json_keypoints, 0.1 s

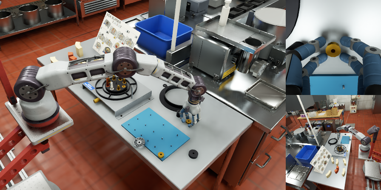R 882 -452 15, 0 2 -100, 0 -100 -2, 25, tips 19 -21 147, 18 20 146, -18 20 146, -18 -21 146. Base. Camera 31 -973 1012, 52 55 -65, 74 -67 3
{"arm": {"points": [881.6, -454.7, 135.1, 882.1, -429.2, 15.6, 882.0, -474.4, 14.5], "thumb": [18.6, -20.8, 146.8], "index": [18.4, 20.4, 146.4], "middle": [-18.4, 20.4, 146.3], "ring": [-18.4, -20.6, 146.5]}, "base": [0.0, 0.0, 0.000]}

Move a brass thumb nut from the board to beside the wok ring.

{"arm": {"points": [881.6, -454.8, 135.0, 882.1, -428.2, 15.6, 882.0, -475.5, 14.4], "thumb": [18.6, -20.6, 147.1], "index": [18.4, 22.1, 146.2], "middle": [-18.4, 21.1, 146.2], "ring": [-18.4, -22.0, 146.3]}, "base": [-0.1, 0.2, 0.000]}
